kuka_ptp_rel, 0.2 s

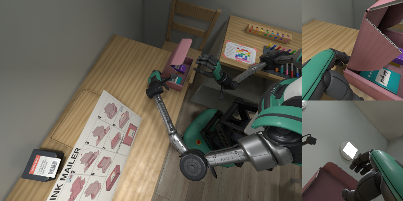R joints 33 30 -75 118 -92 -58 101, 444 65 983, 94 33 -11, 8 11 99, 48, tips 15 15 124, 21 78 126, 4 78 125, -13 79 121, -28 81 109. L joints 45 53 -40 92 89 -54 6, 552 185 851, -18 -50 -85, -94 35 -1, 96, tips 15 13 123, 20 -96 126, 4 -106 125, -12 -107 122, -28 -105 102. Torso joints 226. Base. Camera 325 546 1570, 24 -28 -93, -72 -69 2

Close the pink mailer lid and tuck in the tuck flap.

R: PTP_REL {A1 -0.52, A2 -3.06, A3 6.57, A4 7.79, A5 24.65, A6 2.66, A7 -20.78}
R: GRIP(48.2)
L: SET_index({index_x 0.1, index_y 1.1, index_z 0.9})
